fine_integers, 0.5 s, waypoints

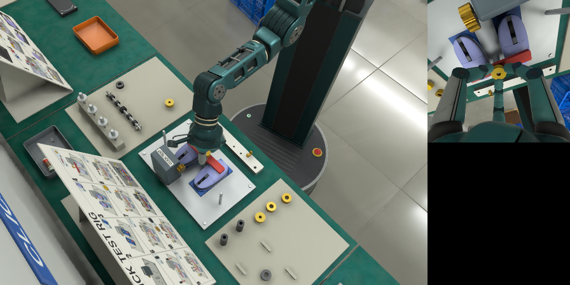R 516 -75 80, -9 -4 -99, -91 -40 10, 24, tips 0 -20 152, 17 10 152, -18 10 152. Base. Camera 971 211 1051, -44 -25 -86, -54 84 3
51607,-7536,8027,25541,-16758,-821,2354,0,-1997,15230,1690,976,15235,-1794,1036,15247,0,0,0

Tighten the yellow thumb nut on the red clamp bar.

51482,-7542,8400,28777,-9931,-480,3303,0,-2547,15184,2157,1272,15182,-2225,1312,15177,-1,0,2
